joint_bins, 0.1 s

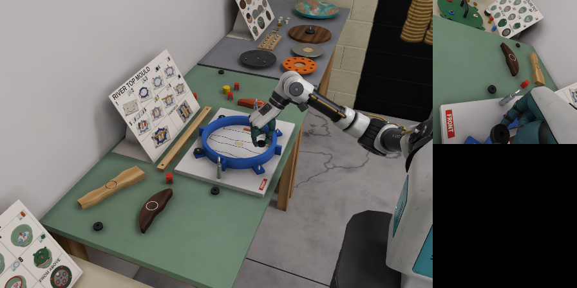R joints 23 50 102 76 -88 -31, 479 -381 154, 0 0 -100, 69 73 0, 12, tips 15 28 124, 15 65 126, 7 45 63, -10 43 56, -22 42 51. Torso joints 371. Base. Camera 203 648 970, 31 -72 -61, -92 -39 -1

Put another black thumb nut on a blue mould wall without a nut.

126 127 127 126 130 127 0 128 128 128 128 128 128 128 128 128 128 128 128 128 128 128 128 128 128 128
